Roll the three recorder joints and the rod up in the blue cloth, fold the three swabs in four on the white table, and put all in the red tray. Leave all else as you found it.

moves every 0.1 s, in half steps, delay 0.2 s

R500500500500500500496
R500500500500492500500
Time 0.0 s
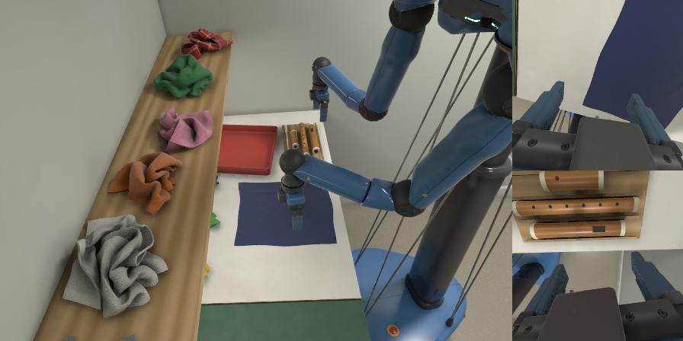C543 R545744599500600500482500598094e583691529 L509736445500600500482500598094e583688417

R499500498500478500491
R499502496500468500500
R496506495500466500487
R496508493500468500500
R495510491500468500495
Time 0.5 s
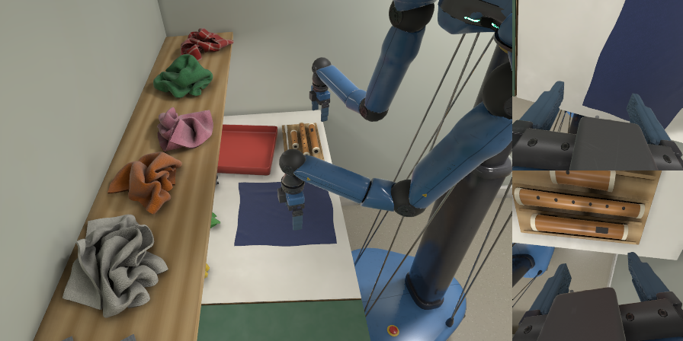C543 R544745598500600500462500592081e583692528 L509736445500600500482500598094e583688417

R495510491500466500500
R493512490500466500496
R492512488500468500500
R494514487500468500496
R494514487500468500500
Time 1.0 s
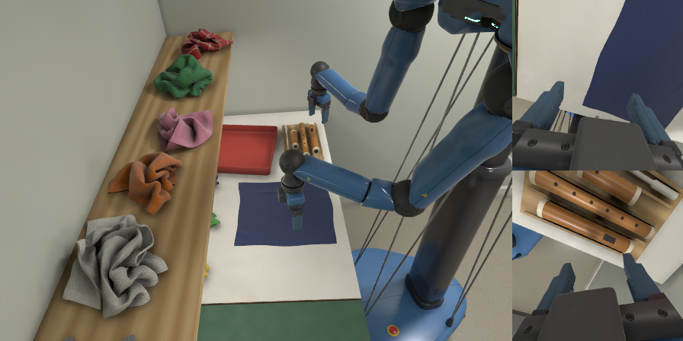C543 R543748595500600500435500576072e584692527 L509736445500600500482500598094e583688417

R492514488500468500495
R492514488500466500500
R492514488500466500496
R492514488501468502500
R493512490501468502496
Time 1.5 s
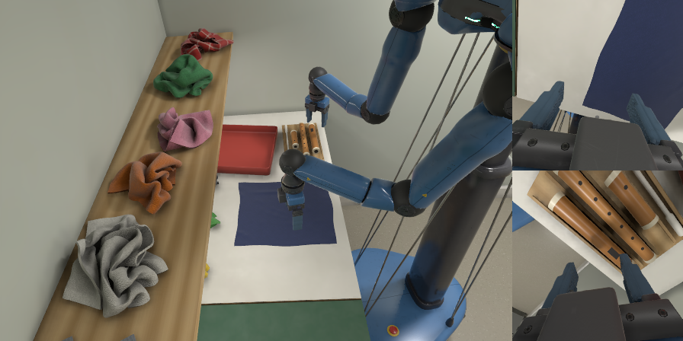C543 R541752592501600500416500554059e584692525 L509736445500600500482500598094e583688417

R495512489500468500500
R495510489500468500495
R495508491500468500500
R496508493500468500496
R496506495500466500500
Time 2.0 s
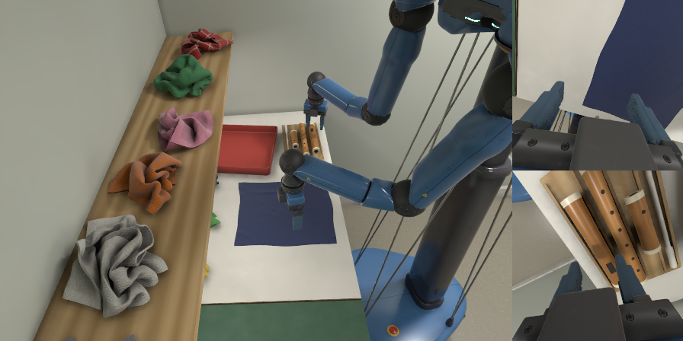C543 R539756589500600500403500525050e585692524 L509736445500600500482500598094e583688417

R499504496500466500500
R499502498500476500500
hold
hold
R500500500500500500497
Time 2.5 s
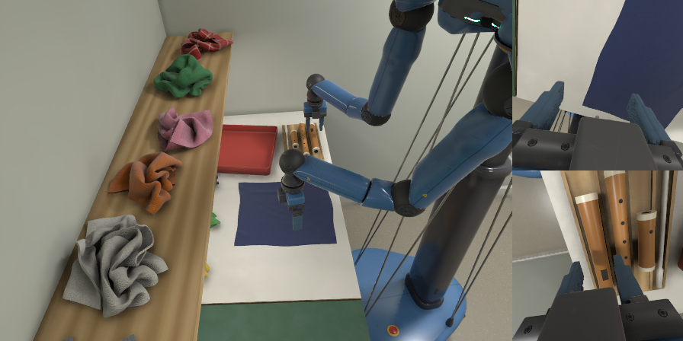C543 R538757588500600500400500498046e585693523 L509736445500600500482500598094e583688417

R500510500
R500522500
R500532500500500500497
R500538500
R500534500
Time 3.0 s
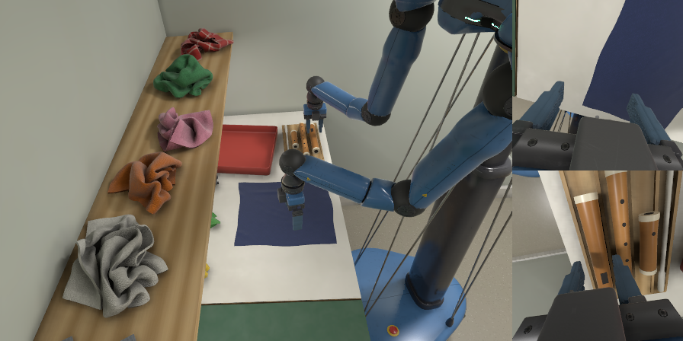C543 R538760588500600500400500498040e584692523 L509736445500600500482500598094e583688417

R500530500
R500526500
R500524500
R500518500
R500512500
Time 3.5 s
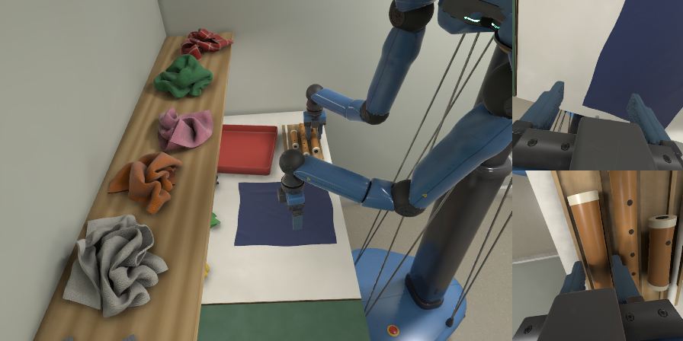C543 R538769588500600500400500498041e584692525 L509736445500600500482500598094e583688417

R500506500500498500500
hold
hold
R500498500500500500495
hold
R500500500500500500495
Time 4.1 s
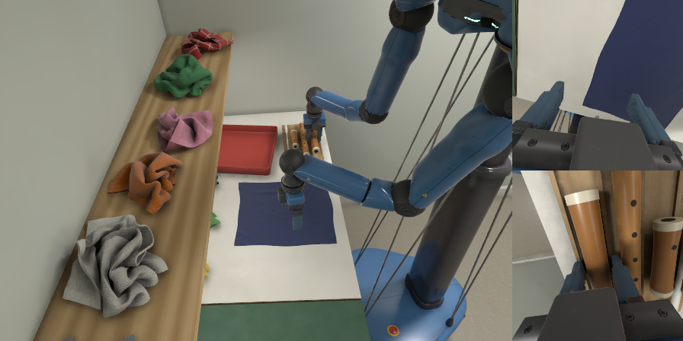C543 R538772588500600500400500497041e583692525 L509736445500600500482500598094e583688417

R500500500500500500495
R500498500500500500495
hold
R502500499500500500495
R502500499500500500495
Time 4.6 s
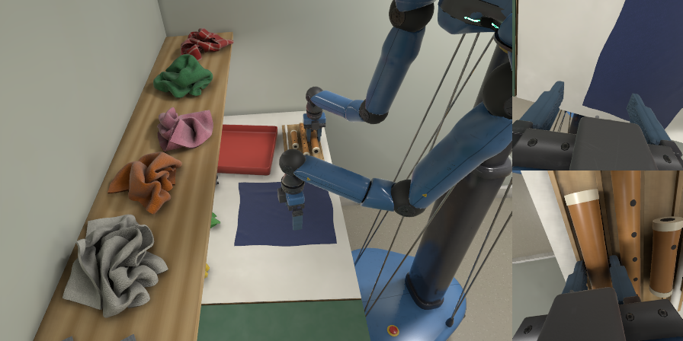C543 R538772588500600500400500497032e583692525 L509736445500600500482500598094e583688417

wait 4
R499492498
R499482496
R496472495
R496464493
R495462489
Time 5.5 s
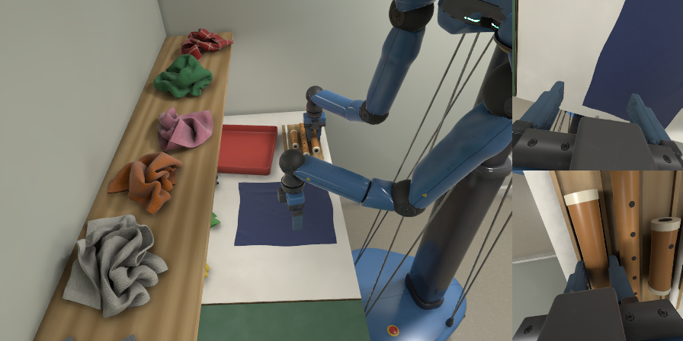C543 R538769588500600500400500497033e584692524 L509736445500600500482500598094e583688417

R496468487
R494476479
R488480468
R486482454
R484484440
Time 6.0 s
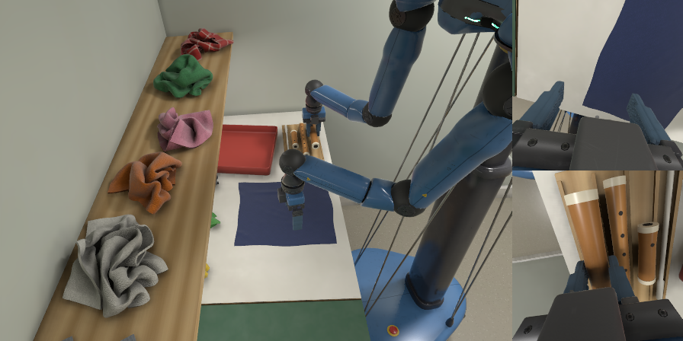C543 R537761584500600500400500497033e585693521 L509736445500600500482500598094e583688417

R480484427
R480486416
R480488410
R477488409
R477490407
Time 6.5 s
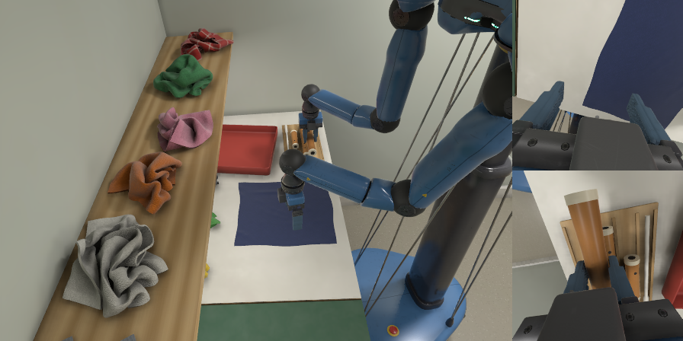C543 R531757567500600501400500497033e591694513 L509736445500600500482500598094e583688417

R479492408
R482494411
R481496416
R483502420
R483504420
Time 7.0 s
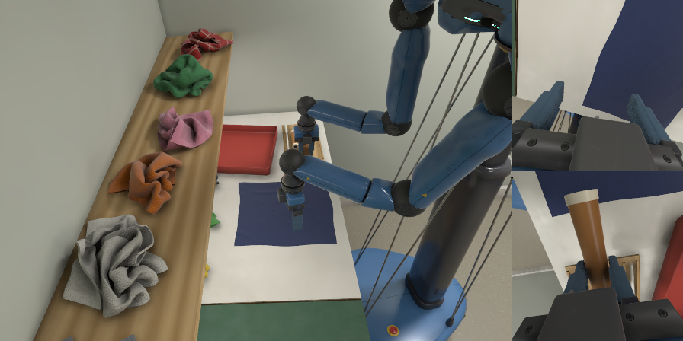C543 R525754541500600501400500497033e599694509 L509736445500600500482500598094e583688417

R484508417498502501500
R483512413
R484516411
R484516409
R482518411
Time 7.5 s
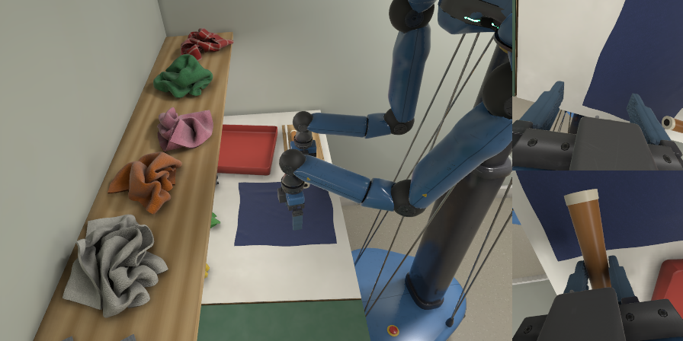C543 R520757516500600501400500498033e600693511 L509736445500600500482500598094e583688417

R483518415
R485518421
R485516427
R488514439
R492512450
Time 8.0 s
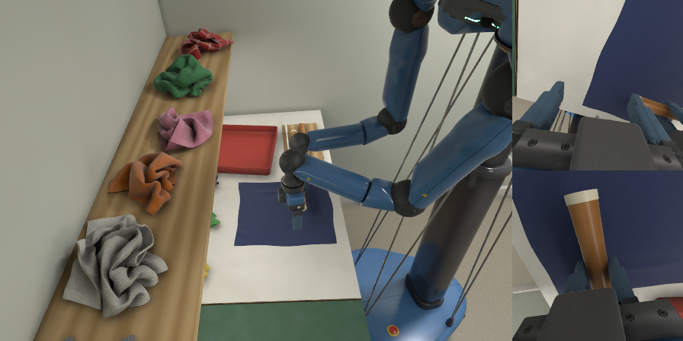C543 R517761495500600501400500498033e594694512 L509736445500600500482500598094e583688417

R494508464
R496506478
R497502490
hold
R500498500
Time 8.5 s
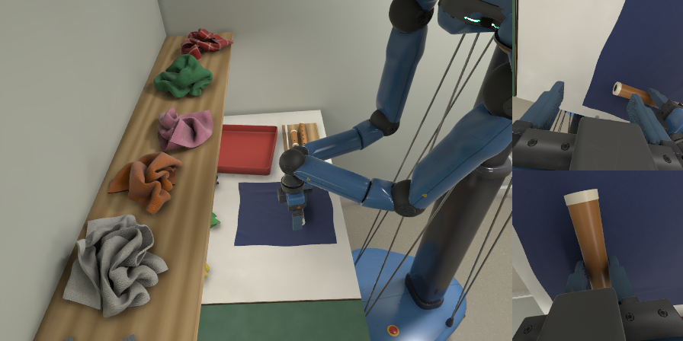C543 R514764482500600500400500498033e589694510 L509736445500600500482500598094e583688417

hold
R500502500
R501512502
R501522502
R501530502
R501532502
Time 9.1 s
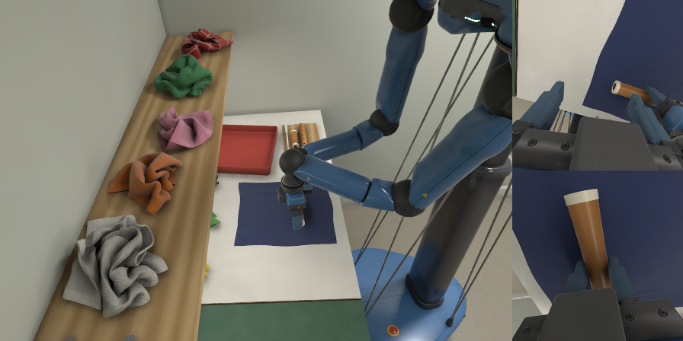C543 R514766482500600500400500498033e588694509 L509736445500600500482500598094e583688417

R501524502
R501512502
R500506500
hold
R500500500
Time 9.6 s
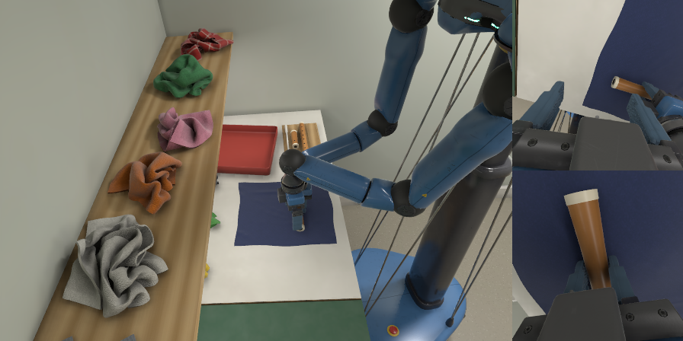C543 R514773483500600500400500498033e587693509 L509736445500600500482500598094e583688417

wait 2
R502500499500500500510
R502500499500500500508
hold
R500498500
hold
